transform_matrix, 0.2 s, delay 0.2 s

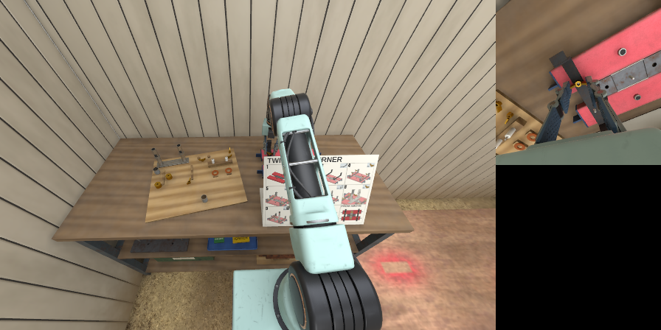R 689 -10 58, -1 -1 -100, -25 -97 1, 35. Base. Head -2 48. Camera -2 132 728, 66 -2 -75, -3 -100 0
matrix: 0.968 -0.251 -0.007 0.689 -0.251 -0.968 -0.007 -0.010 -0.005 0.008 -1.000 0.058; gripper: 0.035
base: 0.000 0.000 0.000
head: -0.033 0.845

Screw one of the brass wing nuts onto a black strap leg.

matrix: 0.471 -0.882 -0.010 0.690 -0.882 -0.471 0.001 -0.010 -0.006 0.008 -1.000 0.056; gripper: 0.000
